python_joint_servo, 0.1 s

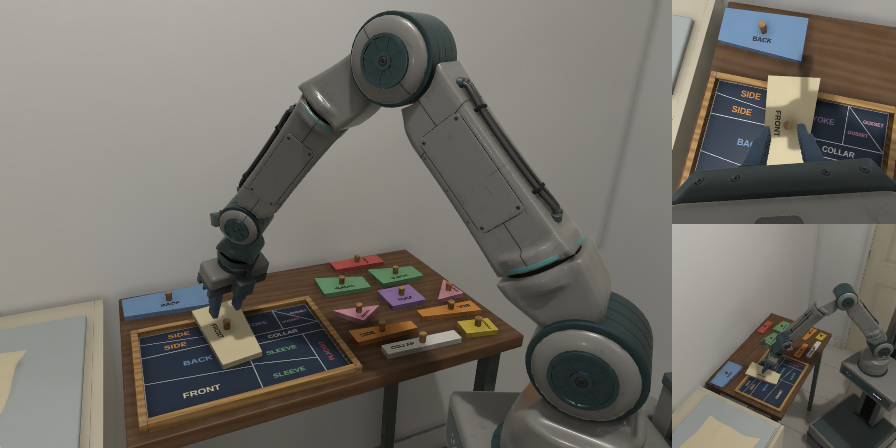R joints 32 34 0 106 -21 18 35, 541 -335 82, 27 -31 -91, -75 -66 0, 36. Torso joints 507. Base. Camera 340 449 554, 0 -93 -36, -100 -1 2
arm.servo_j([0.562, 0.597, -0.006, 1.849, -0.365, 0.307, 0.616])
arm.gripper.move(0.036)
torso.move(0.507)
base.move(0.000, 0.000, 0.000)

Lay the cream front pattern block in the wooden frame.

arm.servo_j([0.486, 0.624, -0.091, 1.843, -0.364, 0.297, 0.712])
